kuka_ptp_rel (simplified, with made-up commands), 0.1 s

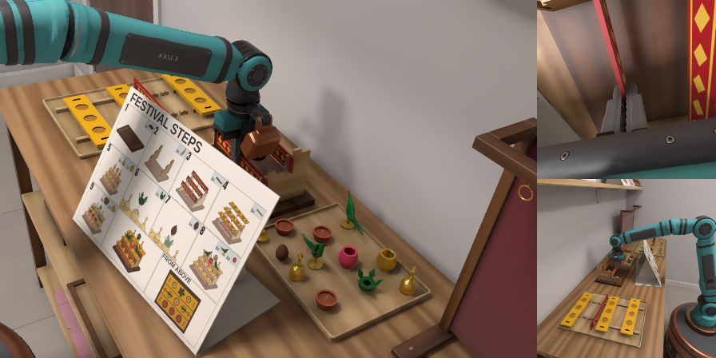R joints -22 15 94 0 71 92, 741 269 839, 0 0 -100, 94 33 0, 3. Base. Camera 520 -745 1543, 23 78 -59, 97 -21 10

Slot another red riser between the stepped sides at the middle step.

PTP_REL {A1 -0.03, A2 0.01, A3 -0.02, A4 -0.03, A5 0.05, A6 0.04}
GRIP(16.2)
